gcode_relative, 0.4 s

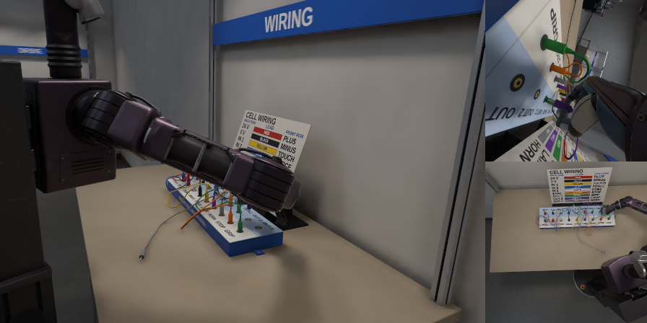R 500 -131 99, 67 58 -47, -65 76 0, 2, tips 15 28 90, 16 47 91, 6 38 53, -9 36 47, -18 35 43. Base. Camera -251 -798 481, 71 66 -25, 69 -73 3

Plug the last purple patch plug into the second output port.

G91 G1 X-2.5 Y2.7 Z-14.7 A0.0 B0.0 C0.0 S0.0
